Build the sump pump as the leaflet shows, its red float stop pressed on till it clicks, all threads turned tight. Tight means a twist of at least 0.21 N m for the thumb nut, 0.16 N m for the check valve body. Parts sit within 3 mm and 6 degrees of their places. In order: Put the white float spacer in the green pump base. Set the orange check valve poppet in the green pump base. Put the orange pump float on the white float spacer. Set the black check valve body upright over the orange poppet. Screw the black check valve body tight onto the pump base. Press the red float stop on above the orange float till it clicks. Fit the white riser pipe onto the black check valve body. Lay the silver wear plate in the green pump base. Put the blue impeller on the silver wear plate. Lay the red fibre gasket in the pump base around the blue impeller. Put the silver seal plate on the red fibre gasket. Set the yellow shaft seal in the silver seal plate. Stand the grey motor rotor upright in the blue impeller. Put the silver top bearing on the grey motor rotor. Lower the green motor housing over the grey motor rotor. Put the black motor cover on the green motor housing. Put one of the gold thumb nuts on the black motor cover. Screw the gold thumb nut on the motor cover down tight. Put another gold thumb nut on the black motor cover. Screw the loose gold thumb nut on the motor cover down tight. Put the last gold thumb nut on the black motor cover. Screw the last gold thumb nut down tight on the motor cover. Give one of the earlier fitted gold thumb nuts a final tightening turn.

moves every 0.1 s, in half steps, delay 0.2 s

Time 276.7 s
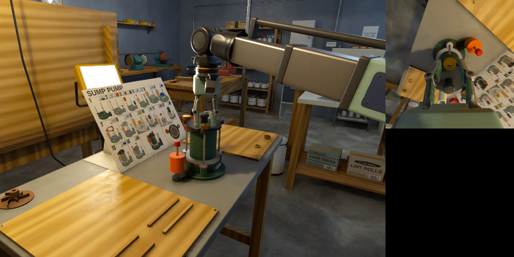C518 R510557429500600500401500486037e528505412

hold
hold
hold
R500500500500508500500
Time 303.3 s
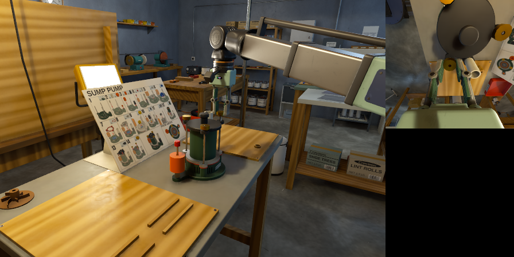C518 R524555454500600500413500550026e539503434

R500514500
R500514500
R500510500
hold
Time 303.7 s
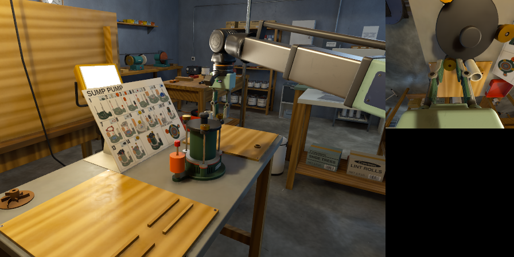C518 R524557454500600500413500550026e539504434

R500500500
hold
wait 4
R498500499499546502500
R498500499499590502500
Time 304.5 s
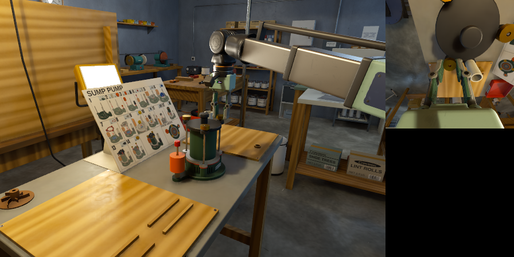C518 R524557454500600501413500550026e539505434

R498500499499624502500
R498500499500634500500
R500500500500638500500
R499500502499640502500
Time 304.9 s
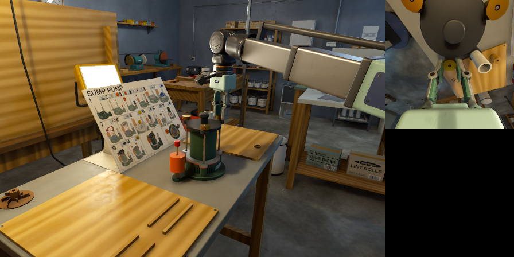C518 R524557454500600500457500590026e539505434

R499500502499640502500
R499500502500640500500
R499500502502638501500
R499500502502638501500
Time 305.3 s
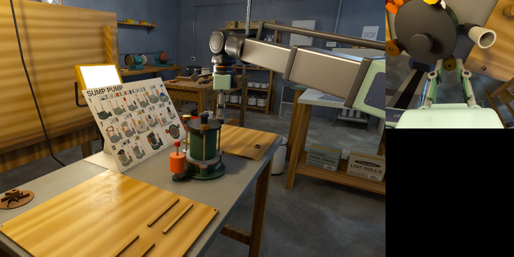C518 R524557453500600500527500596026e539505434

R499500502502638501500
R498500503502640501500
R499498504502640501500
R499498504502640501500
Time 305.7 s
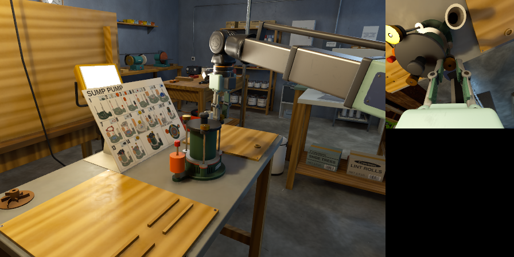C518 R524557453500600500589500546026e539505434

R500498503502638501500
R500498503502638501500
R502498504502640501500
R502498504502640501500
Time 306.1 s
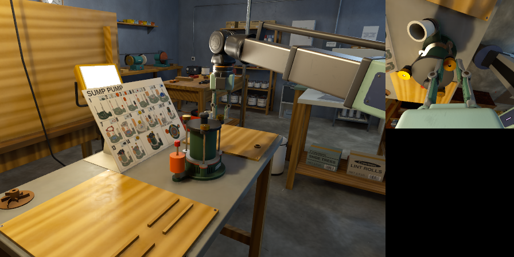C518 R524558453500600500594500467026e539505434

R502498504502640501500
R503498502501638498500
R503498502501640498500
R503498502501640498500
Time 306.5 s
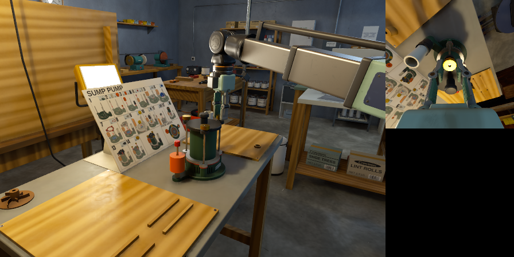C518 R524558453500600500530500405026e539505434

R503498502501640498500
R504498501501632498500
R503498500501594498500
R503498500
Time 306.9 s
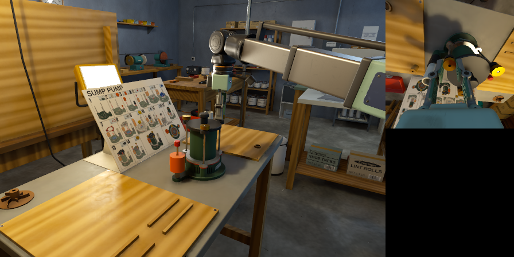C518 R524558454500600500460500408026e539505434

hold
hold
hold
hold
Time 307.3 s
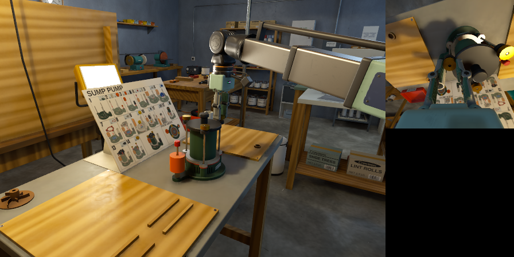C518 R524558454500600500434500425026e539505434

R503498500501500498511
hold
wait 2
R500500500500500500500
hold
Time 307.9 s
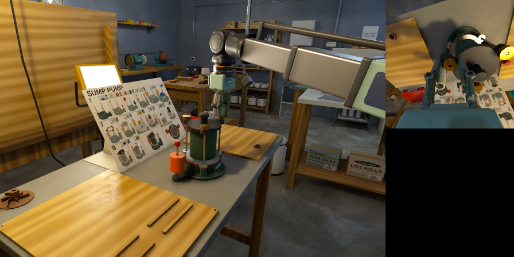C518 R524557454500600500434500425037e539505434

R500500500500476500500
R500500500500430500500
R500500500500390500500
R500500500500368500500
R500500500500360500500
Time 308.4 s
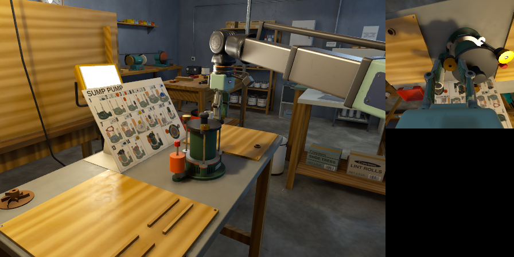C518 R524557454500600500452500412037e539505434

R500500500500358500500
R500500500500358500500
R500500500500358500500
R498500499500358500500
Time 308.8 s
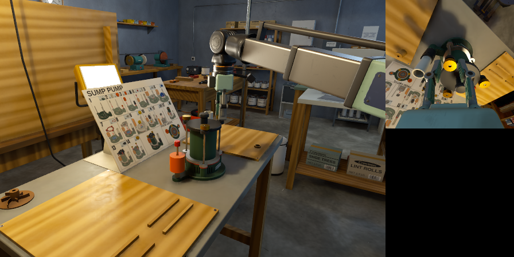C518 R524557454500600500531500405037e539505434

R498500499501358498500
R500500500501358498500
R500500500500358500500
R500500500498358499500
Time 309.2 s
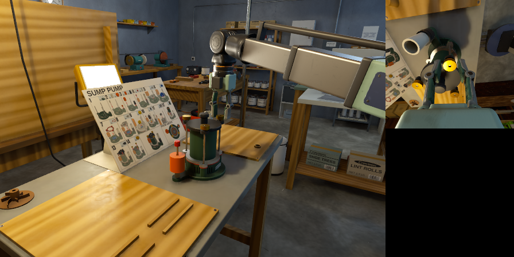C518 R524557454500600500587500450037e539505434

R500500500498358499500
R500500500500358500500
R500500500500358500500
R500500500500360500500
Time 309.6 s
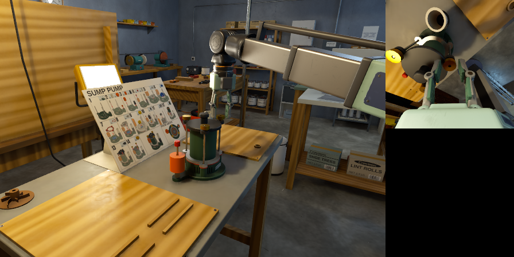C518 R524557454500600500591500541037e539505434

R500500500500360500500
R500500500500358500500
R500500500500358500500
R500500500500358500500
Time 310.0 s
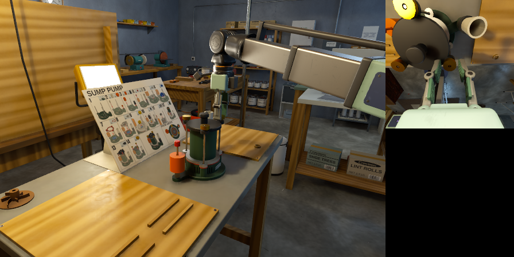C518 R524557454500600500531500595037e539505434

R498500499500358500500
R498500499500358500500
R500500500500358500500
R500500500500358500500
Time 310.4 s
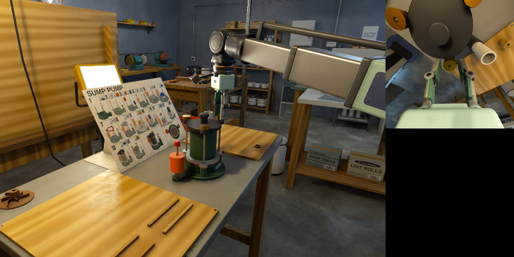C518 R524557454500600500460500591037e539505434

R500500500500358500500
R500500500500384500500
R500500500500428500500
hold
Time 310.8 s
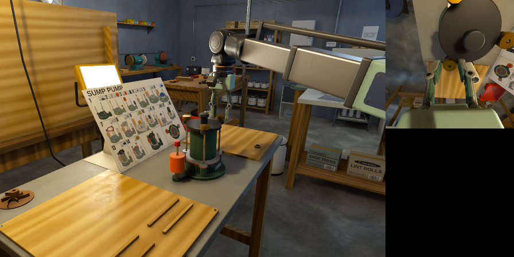C518 R524557453500600500402500522037e539505434

hold
R500500500502498501463
hold
hold
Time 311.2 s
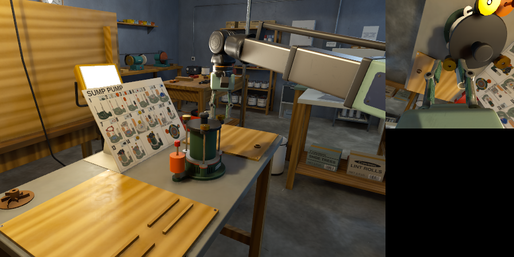C518 R524557453500600500400500500037e539505434

R500500500500500500500
hold
hold
R500500500500524500500
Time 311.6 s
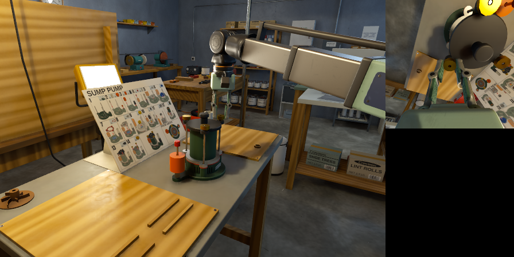C518 R524557453500600500400500500026e539505434

R500500500500570500500
R500500500500610500500
R500500500500632500500
R500500500500638500500
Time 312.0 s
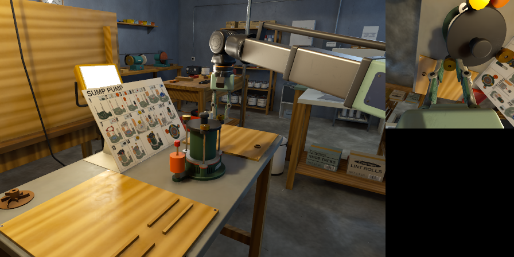C518 R524557453500600500405500531026e539505434

R500500500500642500500
R500500500500642500500
R500500500500642500500
R500500500500642500500
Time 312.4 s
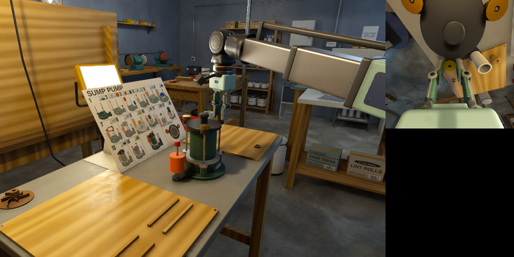C518 R524557453500600500459500591026e539505434

R500500500500642500500
R500500500500642500500
R500500500502642501500
R500500500502642501500
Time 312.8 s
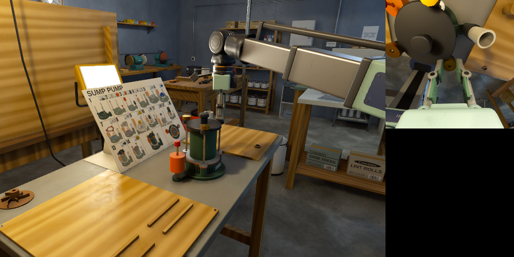C518 R524558454500600500530500595026e539505434

R500500500502642501500
R500498500500642500500
R498498499500642500500
R498498499500642500500
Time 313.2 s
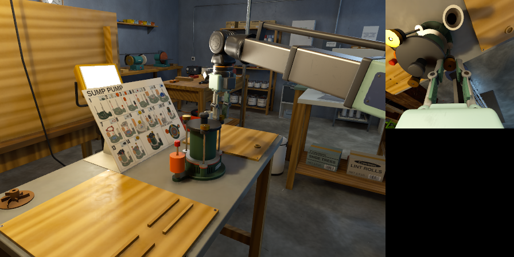C518 R524558454500600500595500532026e539505434

R498498499502642501500
R498498499502642501500
R498498499500642500500
R498498499500642500500
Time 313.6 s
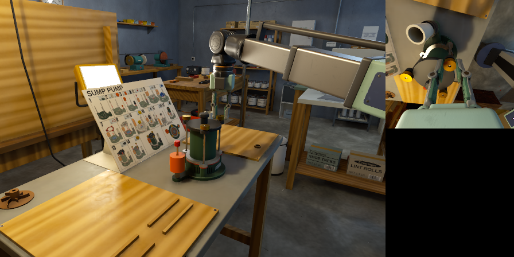C518 R524558454500600500592500461026e539505434

R498498499500642500500
R498498499500642500500
R498498499502642501500
R498498499502642501500
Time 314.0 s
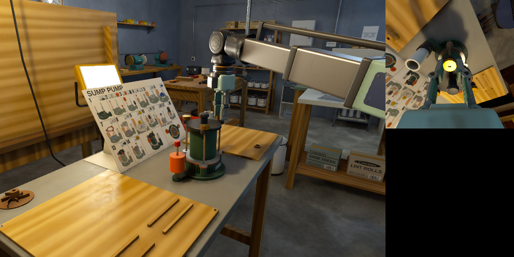C518 R524558454500600500522500403026e539505434

R498498499502642501500
R498498499502618501500
R498498499502572501500
R498498499500532500500
